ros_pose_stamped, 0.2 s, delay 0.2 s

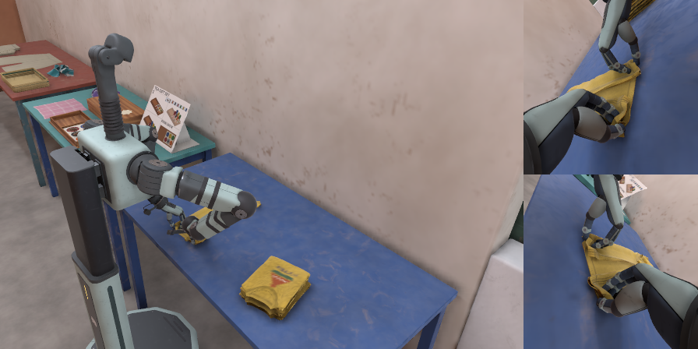R 262 -109 15, 2 12 -99, 73 68 9, 12, tips 13 27 104, 18 51 106, 3 52 105, -11 53 102. L 261 14 15, 0 -12 -99, -77 64 -8, 13, tips 13 -26 105, 18 -52 106, 4 -52 105, -10 -51 102. Base. Camera -481 -1304 1151, 59 63 -51, 74 -68 2
right_pose: {position: {x: 0.2622, y: -0.1091, z: 0.0151}, orientation: {x: -0.398, y: -0.915, z: -0.058, w: 0.015}}
right_gripper: {position: 0.0121}
right_thumb: {thumb_x: 0.0127, thumb_y: 0.0268, thumb_z: 0.1044}
right_index: {index_x: 0.0177, index_y: 0.0507, index_z: 0.1056}
right_middle: {middle_x: 0.0033, middle_y: 0.0522, middle_z: 0.1054}
right_ring: {ring_x: -0.0106, ring_y: 0.0531, ring_z: 0.1019}
left_pose: {position: {x: 0.2606, y: 0.0142, z: 0.0150}, orientation: {x: 0.422, y: -0.905, z: 0.053, w: 0.023}}
left_gripper: {position: 0.0133}
left_thumb: {thumb_x: 0.0125, thumb_y: -0.0260, thumb_z: 0.1045}
left_index: {index_x: 0.0177, index_y: -0.0517, index_z: 0.1055}
left_middle: {middle_x: 0.0036, middle_y: -0.0521, middle_z: 0.1052}
left_ring: {ring_x: -0.0105, ring_y: -0.0511, ring_z: 0.1023}
base: {forward: 0.0000, left: 0.0000, turn_left: 0.000}

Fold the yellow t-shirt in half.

right_pose: {position: {x: 0.2619, y: -0.1096, z: 0.0141}, orientation: {x: -0.398, y: -0.915, z: -0.057, w: 0.016}}
right_gripper: {position: 0.0000}
right_thumb: {thumb_x: 0.0128, thumb_y: 0.0338, thumb_z: 0.1046}
right_index: {index_x: 0.0178, index_y: 0.0406, index_z: 0.1055}
right_middle: {middle_x: 0.0033, middle_y: 0.0441, middle_z: 0.1057}
right_ring: {ring_x: -0.0106, ring_y: 0.0457, ring_z: 0.1019}
left_pose: {position: {x: 0.2600, y: 0.0151, z: 0.0125}, orientation: {x: 0.422, y: -0.905, z: 0.052, w: 0.023}}
left_gripper: {position: 0.0000}
left_thumb: {thumb_x: 0.0127, thumb_y: -0.0333, thumb_z: 0.1047}
left_index: {index_x: 0.0178, index_y: -0.0423, index_z: 0.1054}
left_middle: {middle_x: 0.0036, middle_y: -0.0449, middle_z: 0.1053}
left_ring: {ring_x: -0.0105, ring_y: -0.0422, ring_z: 0.1024}
